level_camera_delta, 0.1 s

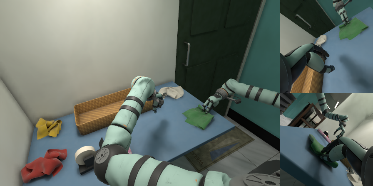R 322 568 619, -50 84 -23, -76 -55 -35, 0, tips 13 31 105, 21 42 105, 3 43 105. L 47 468 552, 0 100 -1, -50 0 -87, 32, tips 12 -17 104, 18 -61 105, 3 -62 105. Base. Camera 1370, -5 56 83, 100 8 0

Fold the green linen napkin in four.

R508498503502500496517t500491499i497513500m500513500 L500500500500500500501t500500500i500500500m500500500 B500500500
